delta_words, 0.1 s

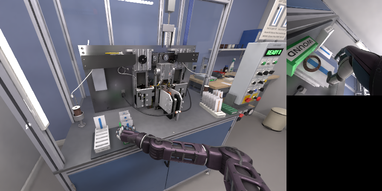R -98 379 401, -35 2 94, -94 0 -35, 27, tips 13 12 96, 13 66 97, 5 36 62, -8 34 55, -18 33 50. Base. Head -20 26. Camera 496, 0 44 90, 100 0 0

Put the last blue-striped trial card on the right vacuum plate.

R left 46 down 1 near 17 tipnear 1 open 2t500494498i499506498m500500501r500500501l500500501
